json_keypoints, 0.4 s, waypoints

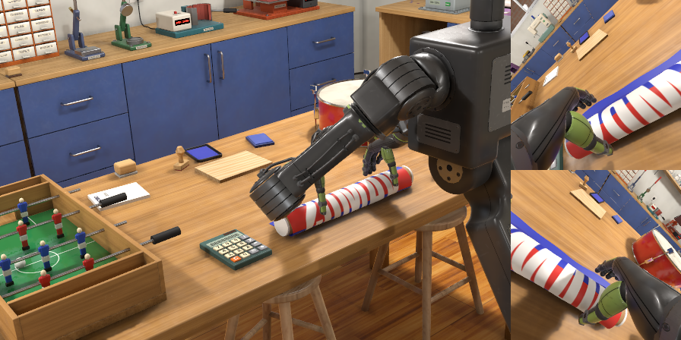R 416 -117 56, 0 1 -100, 100 0 0, 89, tips 15 -5 125, 21 99 126, 4 99 125, -12 99 122, -28 99 105. L 424 136 57, 0 1 -100, -100 -2 0, 90, tips 15 6 125, 21 -99 125, 4 -99 125, -12 -99 121, -27 -96 107. Base. Camera -843 1207 851, 75 -54 -39, -60 -79 -6
{"right": {"points": [415.8, -117.8, 176.4, 361.2, -117.1, 56.5, 470.2, -117.1, 56.4], "thumb": [15.0, -5.1, 124.7], "index": [21.1, 98.9, 125.8], "middle": [3.9, 98.9, 125.2], "ring": [-12.1, 99.2, 122.1], "little": [-27.9, 99.3, 105.0]}, "left": {"points": [424.1, 134.1, 176.8, 369.1, 134.9, 56.9, 478.6, 136.6, 56.7], "thumb": [14.8, 5.6, 124.6], "index": [20.8, -98.9, 125.1], "middle": [4.2, -99.0, 125.3], "ring": [-12.2, -99.4, 121.4], "little": [-26.7, -95.7, 106.6]}, "base": [0.0, 0.0, 0.000]}

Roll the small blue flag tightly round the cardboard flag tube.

{"right": {"points": [414.2, -117.4, 150.9, 360.4, -116.7, 30.7, 469.0, -116.6, 31.1], "thumb": [15.1, -5.0, 124.7], "index": [21.1, 98.8, 125.8], "middle": [3.9, 99.1, 125.2], "ring": [-12.0, 99.3, 122.0], "little": [-27.9, 99.5, 105.1]}, "left": {"points": [420.7, 134.1, 151.5, 367.1, 134.9, 31.1, 476.3, 136.7, 32.0], "thumb": [14.9, 5.7, 124.6], "index": [20.8, -98.8, 125.2], "middle": [4.2, -99.2, 125.3], "ring": [-12.2, -99.6, 121.4], "little": [-27.5, -98.9, 104.6]}, "base": [0.1, 0.0, 0.000]}
